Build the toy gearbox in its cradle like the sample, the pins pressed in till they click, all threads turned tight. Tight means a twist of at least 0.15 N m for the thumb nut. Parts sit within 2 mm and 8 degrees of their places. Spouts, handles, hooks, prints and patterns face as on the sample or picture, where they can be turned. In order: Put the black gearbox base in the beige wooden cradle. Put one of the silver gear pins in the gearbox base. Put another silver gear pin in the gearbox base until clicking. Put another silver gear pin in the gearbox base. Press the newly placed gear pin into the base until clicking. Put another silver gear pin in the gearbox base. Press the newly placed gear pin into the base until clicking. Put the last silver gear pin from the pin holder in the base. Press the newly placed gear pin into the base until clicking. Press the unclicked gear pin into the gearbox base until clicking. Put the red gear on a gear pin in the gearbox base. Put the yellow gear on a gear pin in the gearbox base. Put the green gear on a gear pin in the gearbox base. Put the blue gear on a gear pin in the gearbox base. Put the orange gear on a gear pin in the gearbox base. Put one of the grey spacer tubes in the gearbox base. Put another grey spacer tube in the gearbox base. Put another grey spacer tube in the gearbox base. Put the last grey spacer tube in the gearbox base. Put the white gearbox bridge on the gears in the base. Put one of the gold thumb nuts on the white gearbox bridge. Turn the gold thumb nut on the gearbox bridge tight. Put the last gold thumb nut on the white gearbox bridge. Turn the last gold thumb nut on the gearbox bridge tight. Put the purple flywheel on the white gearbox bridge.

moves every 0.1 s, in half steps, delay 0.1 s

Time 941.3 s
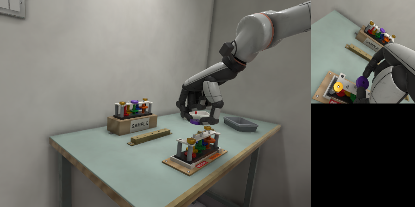C509 R537535387499600500434500575014t524541655i525590656m509563592r486559582l469559574e635456292

R522538515
R508534506
R502522501
R503510499
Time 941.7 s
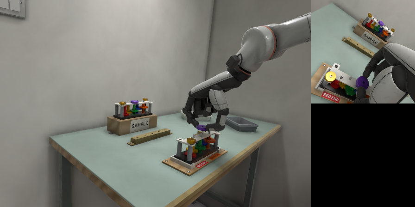C509 R542542391500600500434500575014t524541655i525590656m509563592r486559582l469559574e633455292

hold
hold
hold
R499500497
